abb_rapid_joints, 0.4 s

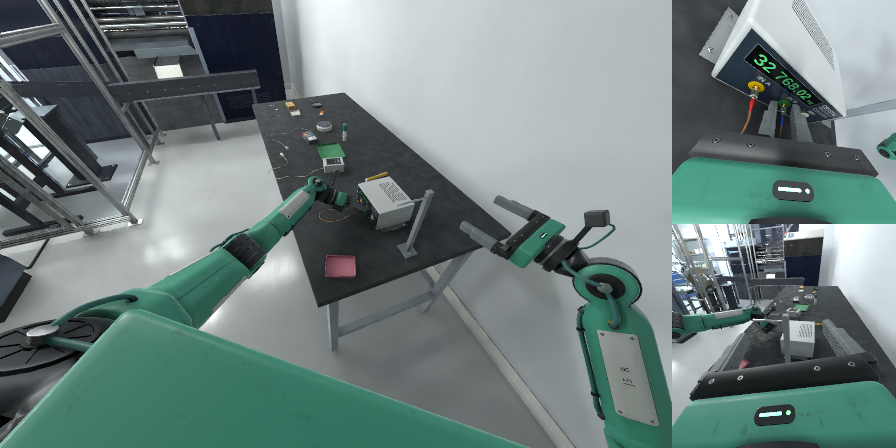R joints 11 35 -2 126 -102 47 -33, 565 -194 303, 64 77 -7, 77 -63 13, 110. L joints 48 15 -33 45 -83 65 -40, 785 109 40, 23 -87 -44, -63 -48 61, 20. Torso joints 716. Camera 132 22 656, 65 19 -74, 28 -96 0
T_ROB_R: MoveAbsJ [10.9,34.6,-2.2,125.8,-101.7,46.8,-33.0], vmax, fine, tool0;
T_ROB_R: g_MoveTo 110.0;
T_ROB_L: MoveAbsJ [48.0,15.5,-32.6,45.4,-83.2,65.3,-39.6], vmax, fine, tool0;
T_ROB_L: g_MoveTo 20.1;
Set_torso [716.0];

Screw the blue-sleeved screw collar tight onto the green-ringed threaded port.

T_ROB_R: MoveAbsJ [10.6,34.7,-2.1,126.1,-101.6,46.8,-33.1], vmax, fine, tool0;
T_ROB_L: MoveAbsJ [49.6,14.2,-32.0,40.6,-80.3,68.5,-38.8], vmax, fine, tool0;
T_ROB_L: g_MoveTo 0.1;
